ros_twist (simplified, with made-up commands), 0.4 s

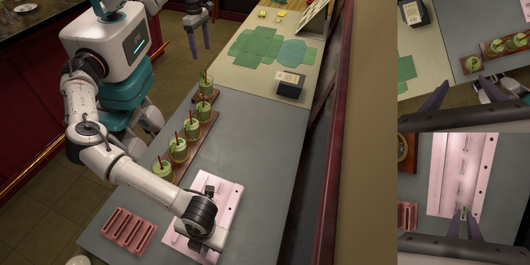R 518 -573 46, 0 0 -100, 98 -20 0, 18. L 354 186 223, 16 -6 -98, -35 -94 0, 92. Camera 563 -727 760, -16 62 -77, 97 22 -3

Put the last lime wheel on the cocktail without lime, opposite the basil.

right_twist: {linear: {x: 0.001, y: -0.001, z: 0.001}, angular: {x: 0.00, y: 0.00, z: 0.00}}
right_gripper: {position: 0.003}
left_twist: {linear: {x: 0.000, y: 0.000, z: 0.000}, angular: {x: 0.00, y: 0.00, z: 0.00}}
left_gripper: {position: 0.092}
